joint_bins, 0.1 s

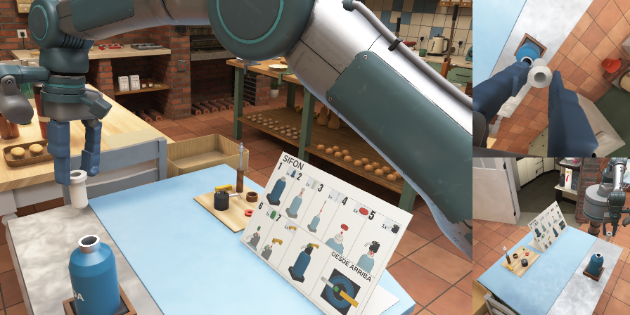R joints 61 50 53 9 77 -2, 411 -607 1196, 13 7 -99, 86 48 14, 36. Torso joints 332. Base. Camera 408 50 1496, -41 -82 -40, -90 43 3

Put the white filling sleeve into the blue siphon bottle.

128 128 128 128 128 128 86 128 135 128 127
